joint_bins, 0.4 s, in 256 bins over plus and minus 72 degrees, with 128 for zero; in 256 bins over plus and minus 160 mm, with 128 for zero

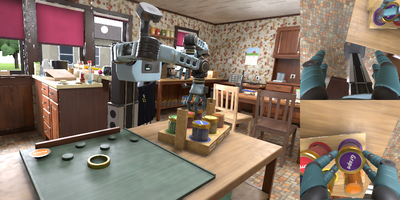R joints 95 27 -104 97 -86 78 164, 458 -65 109, 0 0 -100, 9 100 0, 53, tips 20 -34 130, 19 36 131, -19 37 131, -19 -35 131. L joints 104 43 -81 129 -70 98 -2, 318 103 259, 0 0 -100, 0 -100 0, 112, tips 19 66 131, 19 -66 131, -19 -66 131, -19 66 131. Torso joints 743. Base. Camera 835 -1031 340, -56 81 -19, 81 58 5

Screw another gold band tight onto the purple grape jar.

132 131 131 133 131 133 111 145 128 102 134 128 165 139 128 165 139 128 92 139 128 128 128 130 129 128 130 255 128 128 128 128 128 128 128 128 128 128 128 128 128 128 128 128
